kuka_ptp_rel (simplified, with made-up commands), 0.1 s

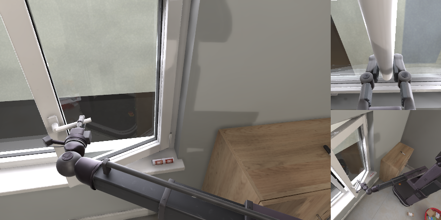R joints -77 175 175 -89 -63 -1, 424 855 438, 97 24 -1, 1 1 100, 16. Torso joints 519. Camera -124 511 960, 79 6 -61, 12 -99 5

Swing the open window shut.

PTP_REL {A1 0.59, A2 12.3, A3 12.4, A4 -0.04, A5 -2.30, A6 0.04}
GRIP(0.3)
